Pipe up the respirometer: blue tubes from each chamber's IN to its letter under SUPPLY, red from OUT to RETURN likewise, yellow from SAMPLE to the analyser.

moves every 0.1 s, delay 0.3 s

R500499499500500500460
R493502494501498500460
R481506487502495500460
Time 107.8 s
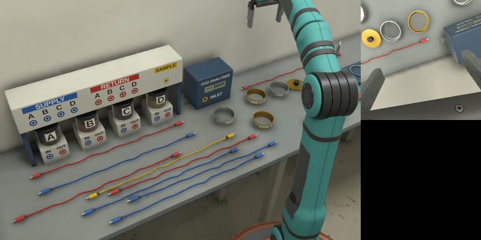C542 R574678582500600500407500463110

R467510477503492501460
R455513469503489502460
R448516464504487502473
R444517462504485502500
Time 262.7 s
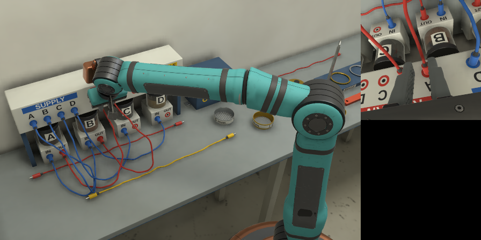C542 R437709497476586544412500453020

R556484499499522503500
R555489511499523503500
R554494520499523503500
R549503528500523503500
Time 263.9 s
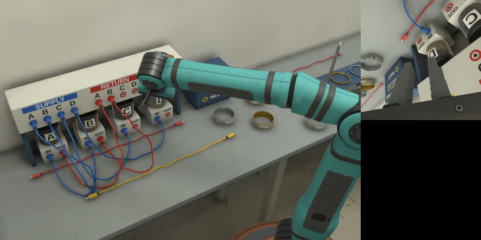C542 R481709507502586551403488523020

R513553528502522502500
R513551527502522502500
R512548526502521502500
R510539522502517502500
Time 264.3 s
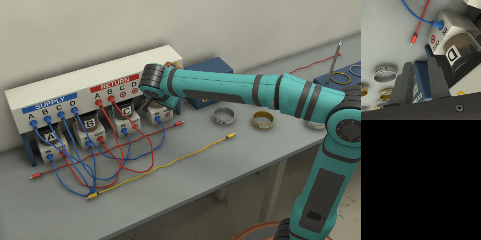C542 R486727518513586550414485548020

R508529516502513501500
R505517509
hold
R502501501500501501500
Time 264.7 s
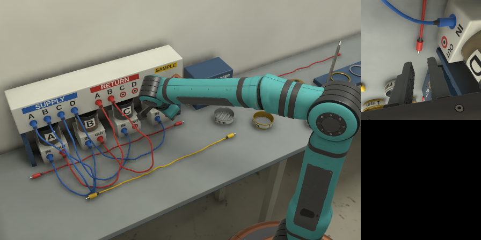C542 R490744527523585547428482567020

hold
hold
R501498499500500500500
R502502501502501497503
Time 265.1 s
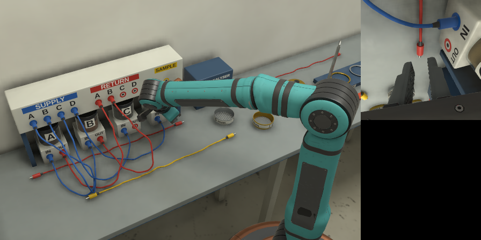C542 R491748529525585547433481571020

R505508505505502494500
R508514510509503490500
R510518513511504488500
R510518513511504487500
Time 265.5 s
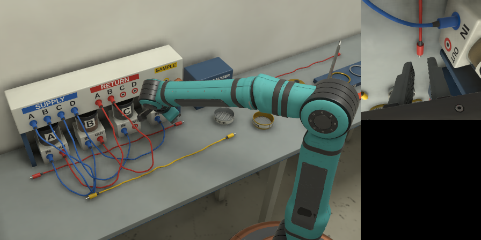C542 R491749529526584547433481572023

R509518512510504489500
R507517510508503491500
R506515508505502494500
R504513506503501497500
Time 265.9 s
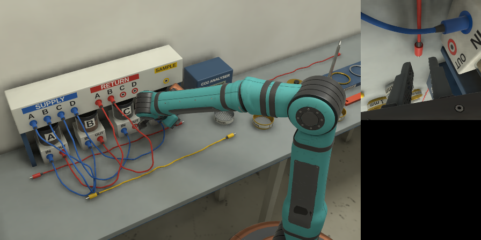C542 R494755534539574555434481572023

R504512505
R503509503
hold
hold
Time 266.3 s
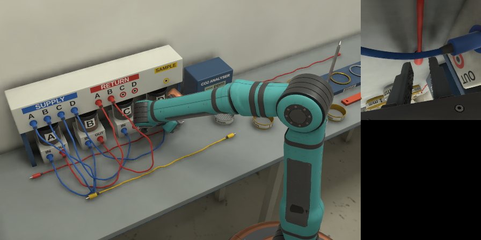C542 R495760537545567558434481573023

hold
R501499500500500500477
hold
hold
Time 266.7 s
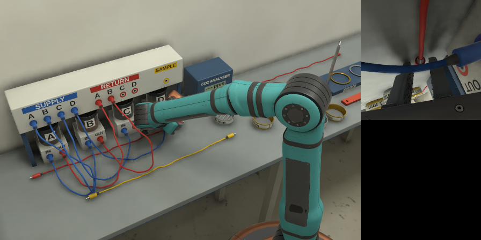C542 R496762537546567559434481573023

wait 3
R508488499
R515475499
R524461499
R530455501
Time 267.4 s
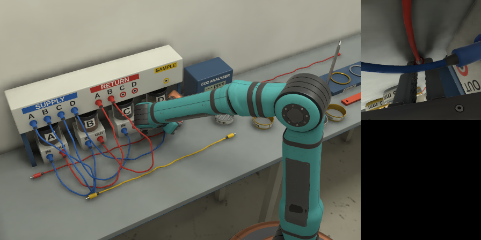C542 R496762537546567559434481573012

R536452506499501499500
R540451512499500498500
R544451517498500497500
R546452521498500497500
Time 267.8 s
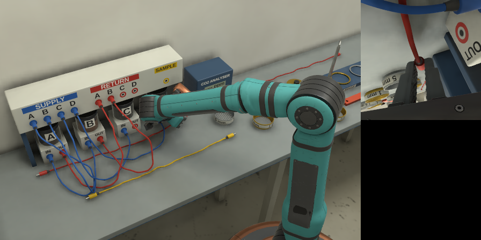C542 R502752537545567559434481573012

R548452523498500497500
R548452523498500497500
R548452523497500497500
R548452523497501497500
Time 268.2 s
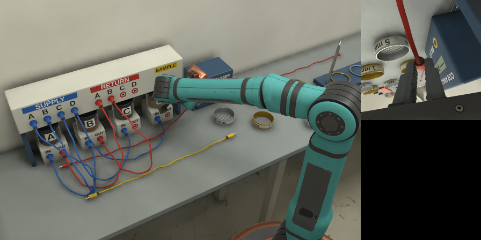C542 R516736543547567557434485573012

R548453523497501497500
R548452523498500497500
R548452523498500497500
R548452523498500497500
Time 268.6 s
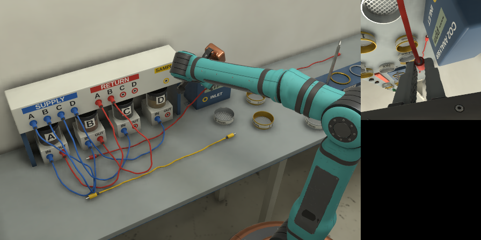C542 R532720551549568554433490574012

R548452523498500497500
R548451521498499497500
R547450514498498497500
R546449506498497497500
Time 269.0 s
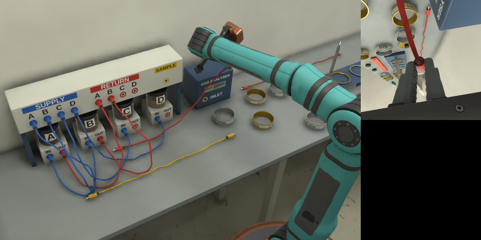C542 R548705560551568552433494574012

R544448493499495498500
R541448482499493498500
R537449470500490499500
R533451463500489499500
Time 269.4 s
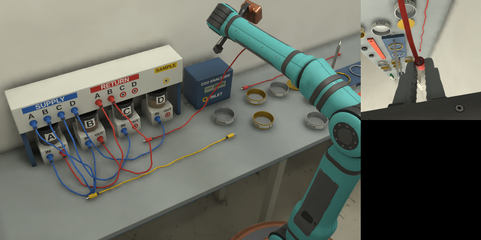C542 R564688566552569550432499573012

R531452459500489500500
R530453458500489500500
R530453458500489500500
R530453458501489500500
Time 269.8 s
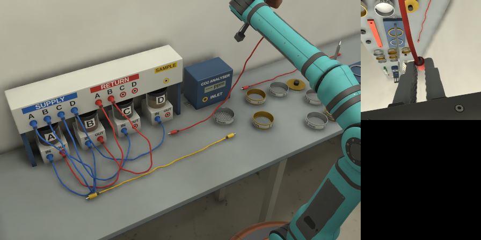C542 R577671558548568555425500566012

R529453457501489500500
R527453456501488500500
R520457453500486500500
R509462452500483500500
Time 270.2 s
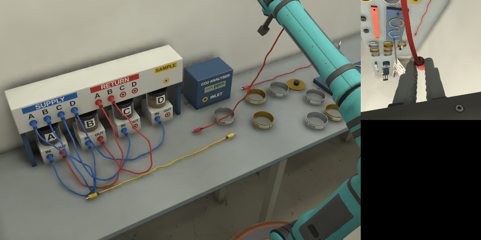C542 R587655544540568561417500555012

R486481457500481499500
R463500467500481500500
R447520480500483500500
R440530490500486501500
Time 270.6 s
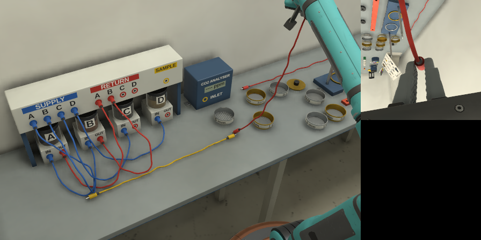C542 R595641529530568567409500541012

R438536496499487501500
R437538499499488501500
R436539499499489500500
R436539499500489500500
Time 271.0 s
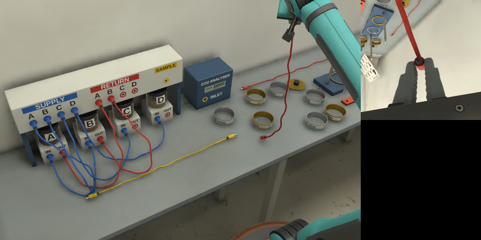C542 R581644520517567572402501522012

R436539499500489501500
R437538499499489501500
R436538498499489501500
R436538498499489501500
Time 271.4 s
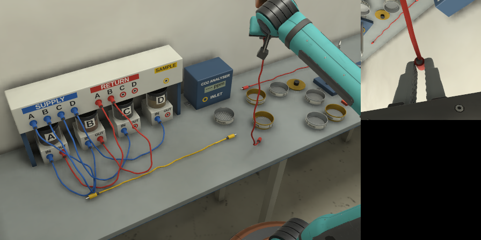C542 R560656519507568573400501509012

R436538497500488500500
R436537497500488500500
R435536496500488500500
R434535496500489501500
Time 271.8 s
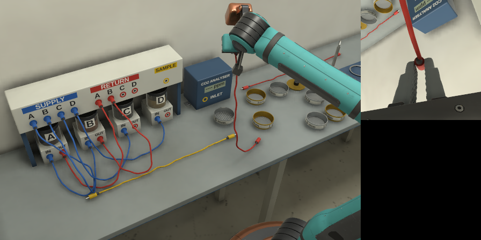C542 R539669519498568573400501496012

R434534495499489501500
R434533494499488501500
R434532493500488501500
R433531493500488501500
